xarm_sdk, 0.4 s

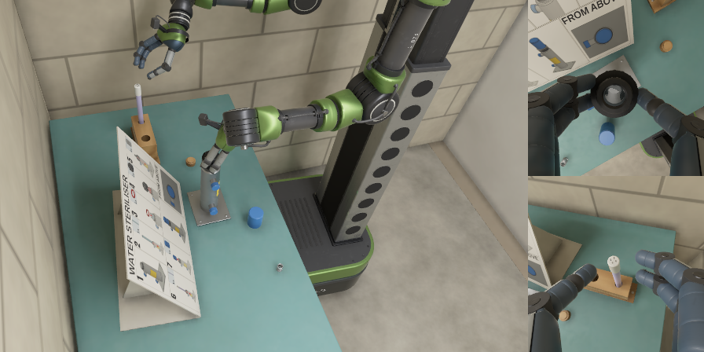R 612 -121 264, 70 33 -63, 42 -91 0, 40, tips 0 -29 145, 12 28 146, -12 28 146. L 483 191 218, 32 -17 -93, -51 -86 -2, 39, tips 0 28 145, 12 -28 146, -12 -28 146. Camera 675 982 1174, -25 -58 -78, -96 25 12
right.set_servo_cartesian([612.0, -120.5, 264.4, -179.7, -50.7, 24.6])
right.set_gripper_position(272)
right.move_thumb(0.0, -29.3, 145.3)
right.move_index(11.5, 28.1, 146.3)
right.move_middle(-11.5, 28.2, 146.4)
left.set_servo_cartesian([482.6, 191.4, 218.3, -179.1, -21.2, -31.3])
left.set_gripper_position(261)
left.move_thumb(0.0, 27.8, 145.0)
left.move_index(11.5, -28.0, 146.5)
left.move_middle(-11.5, -28.1, 146.3)

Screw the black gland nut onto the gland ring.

right.set_servo_cartesian([612.4, -122.1, 264.0, -179.7, -50.5, 24.5])
right.set_gripper_position(271)
right.move_thumb(0.0, -29.5, 145.3)
right.move_index(11.5, 28.6, 146.3)
right.move_middle(-11.5, 27.8, 146.3)
left.set_servo_cartesian([471.4, 221.7, 217.1, -180.0, -22.6, -26.0])
left.set_gripper_position(296)
left.move_thumb(0.0, 30.9, 144.6)
left.move_index(11.5, -31.1, 146.4)
left.move_middle(-11.5, -31.8, 146.1)
